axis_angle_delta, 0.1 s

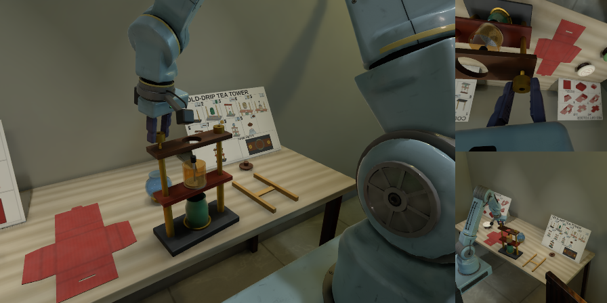R 499 147 290, 22 11 -97, -46 89 0, 27. Camera -17 282 477, 78 -48 -40, -52 -85 -1

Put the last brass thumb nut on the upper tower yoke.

position: 0.0 0.0 -0.5; gripper: 0.0
